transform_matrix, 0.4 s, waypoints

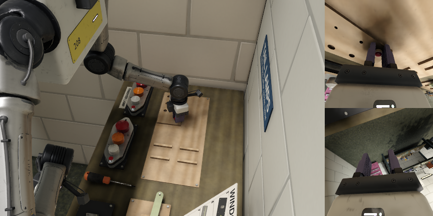R -3 -283 186, -29 -31 -90, 7 -95 31, 44. L 286 291 20, 0 0 -100, 50 -87 0, 19. Camera 423 -656 1010, -15 70 -70, 98 20 -1
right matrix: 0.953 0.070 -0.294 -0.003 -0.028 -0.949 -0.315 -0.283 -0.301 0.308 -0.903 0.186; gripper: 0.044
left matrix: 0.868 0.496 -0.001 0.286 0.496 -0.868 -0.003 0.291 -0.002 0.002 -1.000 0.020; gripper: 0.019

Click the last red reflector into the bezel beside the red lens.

left matrix: 0.864 0.504 -0.001 0.284 0.504 -0.864 -0.003 0.291 -0.002 0.002 -1.000 0.037; gripper: 0.000
